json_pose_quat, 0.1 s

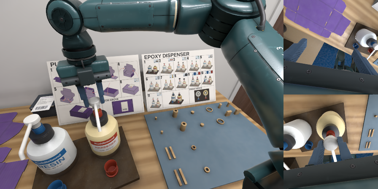R 431 10 252, -1 0 -100, 6 -100 0, 32. L 412 442 423, 0 0 -100, 16 -99 0, 110. Base. Head -19 36. Camera 112 -28 487, 76 -26 -59, -32 -95 0
{"right": {"position": [0.431, 0.010, 0.252], "rotation": [0.001, 1.000, 0.030, -0.003], "gripper": 0.032}, "left": {"position": [0.412, 0.442, 0.423], "rotation": [0.000, -0.997, -0.082, 0.002], "gripper": 0.110}, "base": [0.000, 0.000, 0.000], "head": [-0.328, 0.637]}

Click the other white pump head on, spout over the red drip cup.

{"right": {"position": [0.431, 0.010, 0.250], "gripper": 0.022}, "head": [-0.326, 0.636]}
